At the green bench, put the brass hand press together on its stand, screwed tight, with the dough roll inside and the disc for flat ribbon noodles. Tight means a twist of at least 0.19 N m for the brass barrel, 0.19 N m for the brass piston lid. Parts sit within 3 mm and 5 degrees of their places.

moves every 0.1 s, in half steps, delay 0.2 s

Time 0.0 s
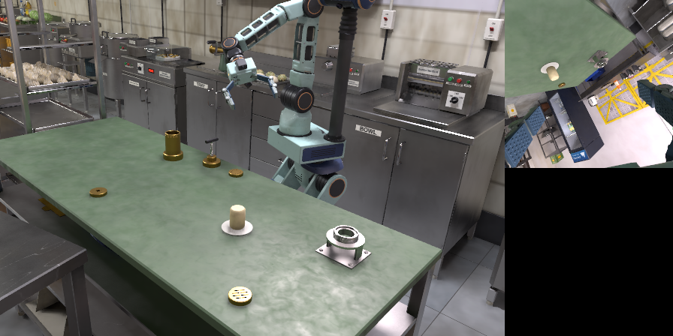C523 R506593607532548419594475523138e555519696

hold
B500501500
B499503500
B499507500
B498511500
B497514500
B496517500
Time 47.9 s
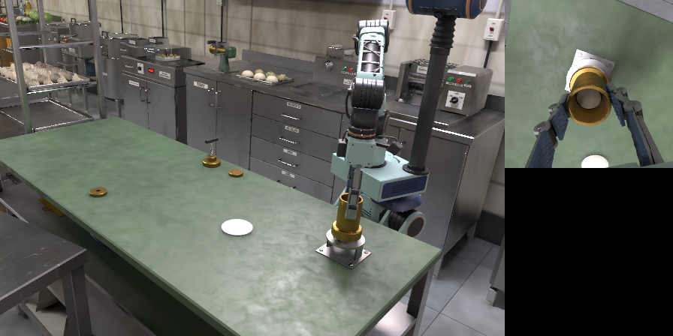C523 R567626489500600500476500403057e587533571

R500500500499610502500
R500500500499612502500
R502500501499610502500
R502500501500612503500e526498495
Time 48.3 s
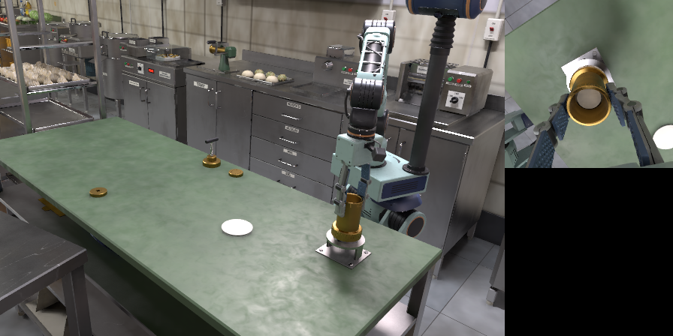C523 R567626489501600500412501453057e590533570

R502500501500610503500
R502500501500610503500
R502500501500610503500
R502500501500612503500
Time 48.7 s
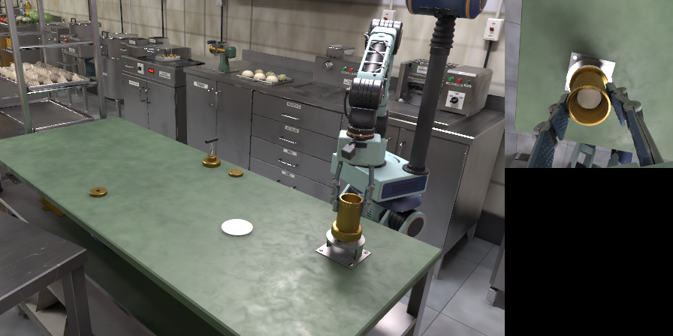C523 R567626489501600500403501524057e595533569

R502500501502612501500
R502500501502610501500
R502500501502608501500
R502500501502612501500e525508487
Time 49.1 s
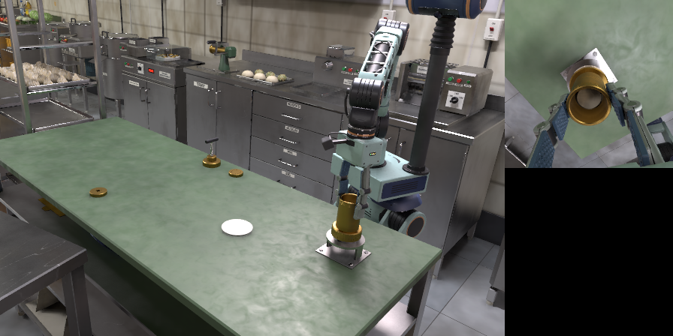C523 R567626489500600499463501593057e599533568

R502500501502612501500
R502500501502608501500
R502500501500608500500
R502498501500612500500
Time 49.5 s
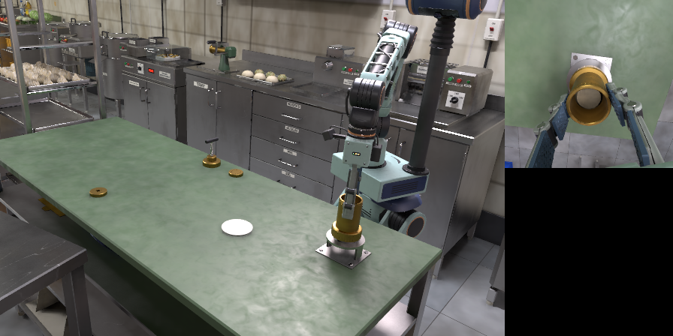C523 R567626489500600499543501590057e603534566

R502498501500610500500
R502498501500610500500
R502498501500606500500
R502498501500586500500
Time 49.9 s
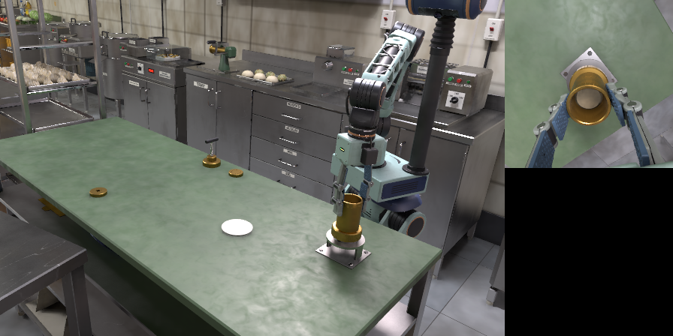C523 R567626489500600500596500529057e608535564

R502498501500560500500e517506491
R502498501500546500500e524510488
R502500501500542500500e548524474
R502500501500542500500e574546456
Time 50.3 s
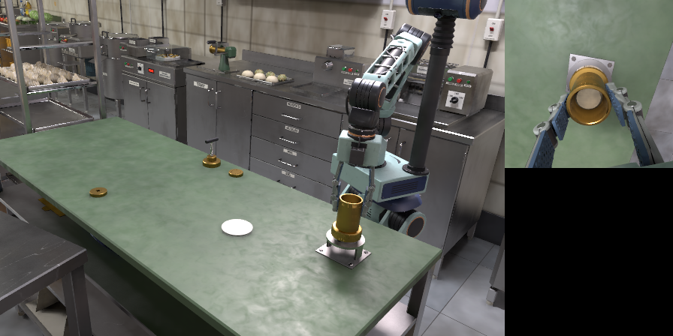C523 R567626489500600500594500466057e611537562

R502498501500528500500e561542464
hold
hold
hold
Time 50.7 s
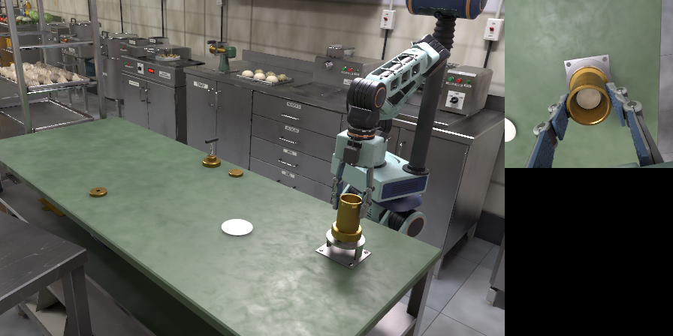C523 R567626489501600500581499442057e623544555

R502498501502500501514
hold
hold
R498502499500498500500
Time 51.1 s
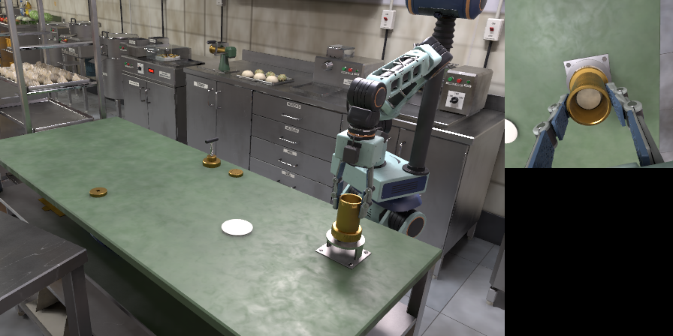C523 R567626489500600500580500440061e624544555

R500500500500482500500
R500500500500440500500
R499500502500404500500
R499500502500390500500
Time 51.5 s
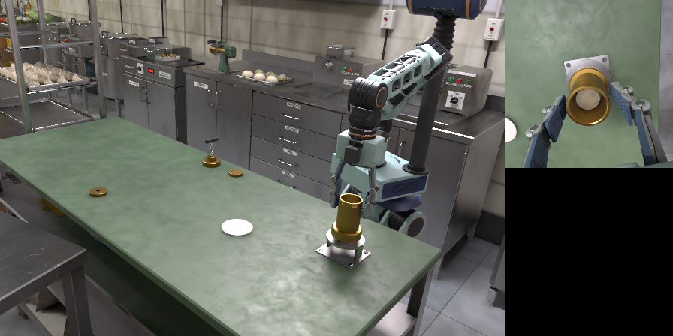C523 R568626489500600500583500444072e623544555

R498500499500390500500e477484513
R500500500501390498500
R500500500501390498500
R500498500500388500500
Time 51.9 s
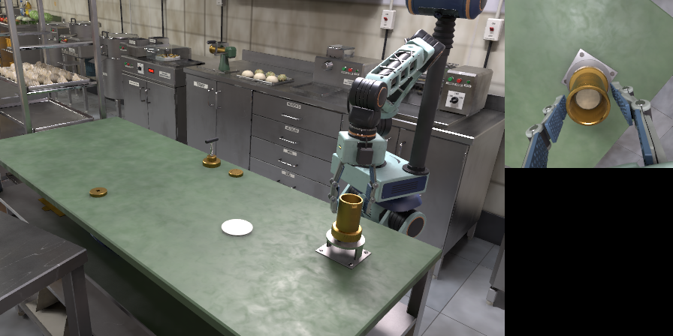C523 R567626489500600500598500518072e618540559

R500500500500388500500
R500500500501390498500
R500500500501392498500e480494510
R500500500500390500500
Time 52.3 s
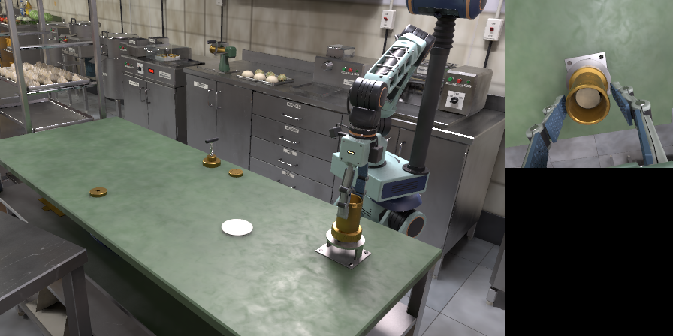C523 R567626489500600500552500585072e612537562

R500500500500390500500
R498500499501390498500
R500500500501390498500
R500500500501390498500e484494508
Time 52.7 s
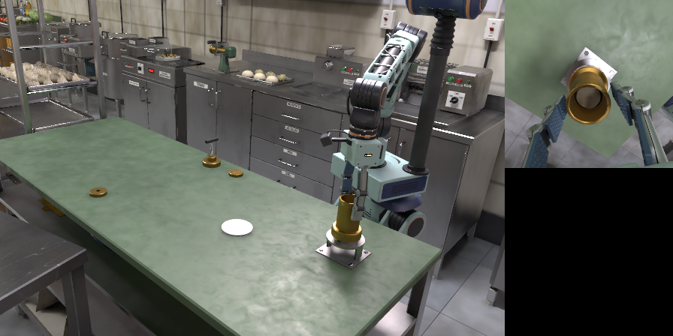C523 R567626489499600500473500596071e608535564

R500500500500388500500
R500500500500388500500
R499500502501388498500
R500500500501390498500
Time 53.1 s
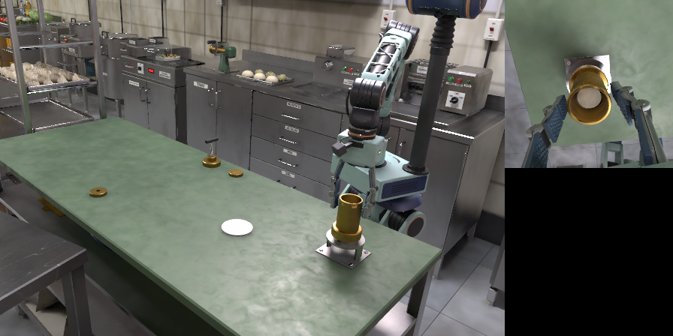C523 R567626489500600500411500545072e603534566

R501500498501390498500
R500500500500390500500e488500506
R499500502500390500500
R502500501500390500500
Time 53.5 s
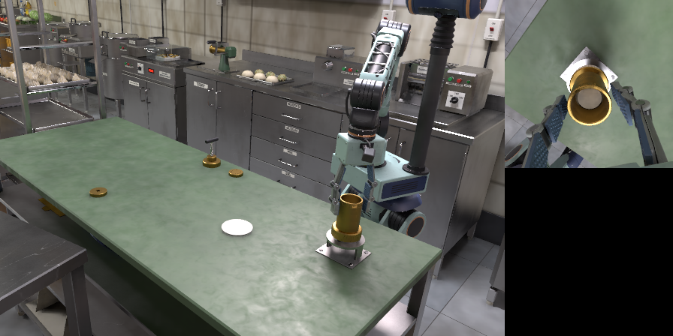C523 R567626489500600500404500473072e598533568

R498500499500388500500
R500500500501390498500
R500500500501388498500
R500500500500388500500
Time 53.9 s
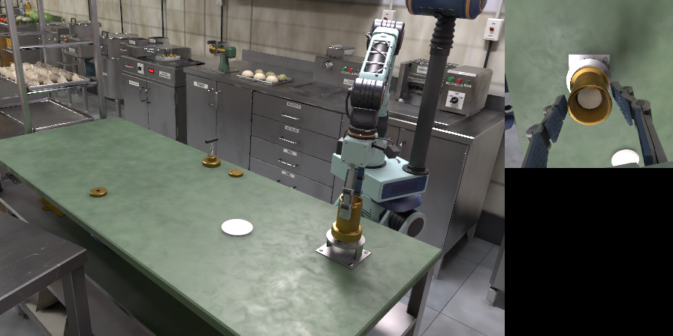C523 R567626489500600500464500407072e595533569

R500500500500388500500e488500503
R500500500500390500500
R501500498501400498500
R498500499501432498500
